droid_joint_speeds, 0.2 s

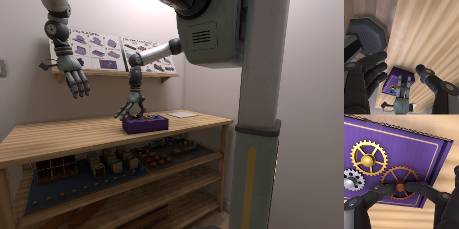R joints 88 13 -112 88 -65 -1 87, 517 -29 868, 1 4 -100, 21 98 5, 14, tips 0 -18 128, 23 94 135, 0 13 131, -23 104 128. L joints 115 47 -125 99 -63 23 -47, 539 266 1021, -4 -21 -98, 99 -14 -1, 53, tips 0 36 145, 23 -35 147, 0 -35 147, -23 -35 147. Torso joints 798. Base. Camera -178 624 1059, 55 -82 -18, -83 -56 1

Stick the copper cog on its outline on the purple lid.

[0.00, 0.00, 0.00, 0.00, 0.00, 0.00, 0.00, 0.86, 0.000, -0.013, 0.000, 0.000, 0.000, 0.000, 0.000, 0.011, 0.002, 0.000, 0.000, 0.000, 0.00, 0.00, 0.00, 0.00, 0.00, 0.00, 0.00, 0.57, 0.000, 0.000, 0.000, 0.000, 0.000, 0.000, 0.000, 0.000, 0.000, 0.000, 0.000, 0.000, 0.000, 0.000, 0.000, 0.00]
